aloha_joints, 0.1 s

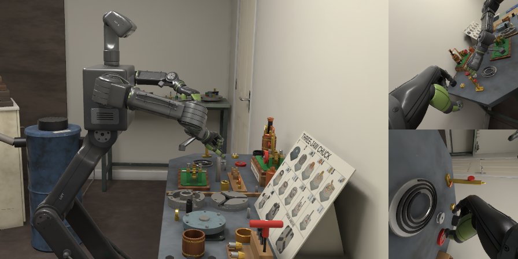R joints 78 13 -109 100 11 -43 22, 496 109 43, 75 0 -66, 0 100 0, 29, tips 15 17 124, 15 77 125, 6 43 74, -10 40 66, -22 39 60. L joints 96 106 -98 121 133 -42 -54, 366 334 205, 27 -31 -91, -61 68 -41, 35, tips 15 -13 125, 15 -81 126, 6 -43 74, -10 -40 66, -21 -39 60. Torso joints 449. Base. Camera 305 -1729 546, 3 98 -21, 100 -3 3
[1.672, 1.856, -1.703, 2.118, 2.320, -0.733, -0.945, 0.36, 0.015, -0.013, 0.125, 0.015, -0.081, 0.126, 0.006, -0.043, 0.074, -0.010, -0.040, 0.066, -0.021, -0.039, 0.060, 1.361, 0.229, -1.905, 1.738, 0.184, -0.753, 0.390, 0.30, 0.015, 0.017, 0.124, 0.015, 0.077, 0.125, 0.006, 0.043, 0.074, -0.010, 0.040, 0.066, -0.022, 0.039, 0.060, 0.449, 0.000, 0.000, 0.000]

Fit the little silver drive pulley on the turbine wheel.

[1.672, 1.856, -1.703, 2.118, 2.319, -0.733, -0.945, 0.36, 0.015, -0.013, 0.125, 0.015, -0.081, 0.126, 0.006, -0.043, 0.074, -0.010, -0.040, 0.066, -0.021, -0.039, 0.060, 1.344, 0.228, -1.905, 1.730, 0.167, -0.751, 0.393, 0.30, 0.015, 0.016, 0.124, 0.015, 0.077, 0.125, 0.006, 0.043, 0.074, -0.010, 0.040, 0.066, -0.021, 0.039, 0.060, 0.449, 0.000, 0.000, 0.000]
